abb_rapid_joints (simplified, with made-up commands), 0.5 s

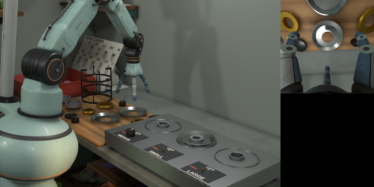R joints -17 35 95 -4 43 -36, 490 158 114, 0 -1 -100, 55 83 -1, 142, tips 0 -85 146, 73 43 145, -73 42 145. Torso joints 276. Base. Camera -638 -1339 673, 59 75 -29, 79 -61 1
MoveAbsJ [-17.5,34.7,95.2,-4.0,43.0,-36.2], v10, fine, tool0;
g_MoveTo 142.1;
Set_thumb [0.0,-84.6,145.7];
Set_index [72.7,42.7,145.5];
Set_middle [-72.6,42.3,145.5];
Set_torso [276.2];
Set_base [0.0,0.0,0.0];

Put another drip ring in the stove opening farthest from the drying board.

MoveAbsJ [-17.3,39.4,95.4,-4.4,38.0,-35.8], v100, fine, tool0;
Set_index [72.9,42.2,145.0];
Set_middle [-72.3,42.2,145.3];
